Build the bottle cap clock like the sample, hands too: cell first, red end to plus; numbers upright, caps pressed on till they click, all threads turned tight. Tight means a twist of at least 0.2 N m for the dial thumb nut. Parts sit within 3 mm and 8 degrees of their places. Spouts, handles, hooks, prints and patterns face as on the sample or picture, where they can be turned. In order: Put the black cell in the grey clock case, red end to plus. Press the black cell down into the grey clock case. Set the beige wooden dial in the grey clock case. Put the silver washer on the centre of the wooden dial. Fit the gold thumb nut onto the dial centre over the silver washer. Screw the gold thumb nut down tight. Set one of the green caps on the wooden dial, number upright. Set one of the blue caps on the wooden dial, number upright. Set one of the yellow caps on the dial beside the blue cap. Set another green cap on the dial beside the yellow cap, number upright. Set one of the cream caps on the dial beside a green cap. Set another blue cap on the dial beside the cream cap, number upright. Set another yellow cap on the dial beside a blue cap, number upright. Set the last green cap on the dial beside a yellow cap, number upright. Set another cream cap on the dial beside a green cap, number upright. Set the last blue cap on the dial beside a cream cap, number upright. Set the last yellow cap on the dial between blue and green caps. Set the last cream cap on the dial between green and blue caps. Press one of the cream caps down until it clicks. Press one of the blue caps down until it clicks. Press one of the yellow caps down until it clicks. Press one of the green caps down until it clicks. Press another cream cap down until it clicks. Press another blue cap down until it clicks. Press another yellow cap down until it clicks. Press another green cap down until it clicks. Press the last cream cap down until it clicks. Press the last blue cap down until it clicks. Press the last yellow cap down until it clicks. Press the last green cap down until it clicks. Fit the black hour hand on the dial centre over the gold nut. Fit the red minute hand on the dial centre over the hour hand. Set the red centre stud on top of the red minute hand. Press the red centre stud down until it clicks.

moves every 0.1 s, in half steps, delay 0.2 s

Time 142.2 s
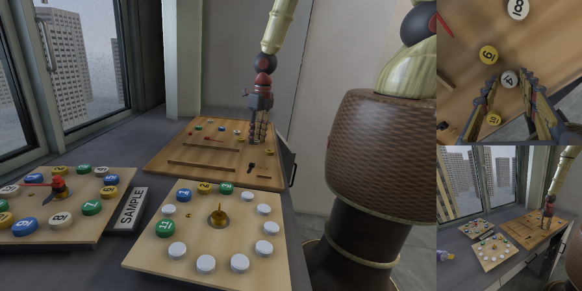C522 R539575454500600500573500568041e571407442

hold
hold
hold
R502484501
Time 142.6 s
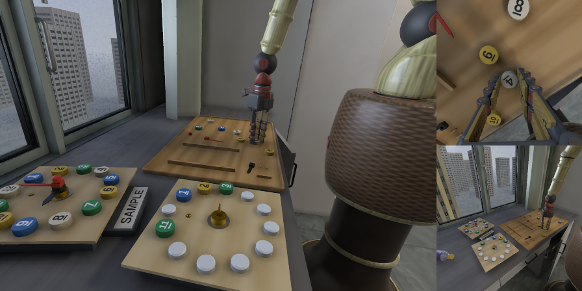C522 R539575454500600500573500568032e571407442

R501468496499502502500
R499456482499508502500
R496454466500518500500
R491460453501536498500
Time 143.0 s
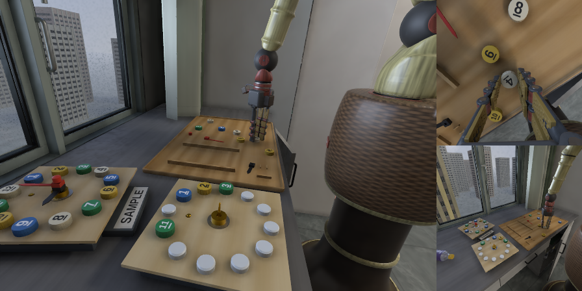C522 R539572453500600500574500567032e573404442

R489470446498550499500
R489480442498556499500
R490484440498558499500
R489488437500560500500
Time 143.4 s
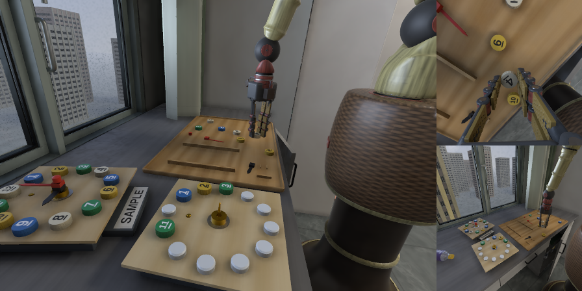C522 R537565443500600500589500545032e576399434

R489490437499560502500
R491492438499560502500
R491492438497562501500
R488492439498562499500
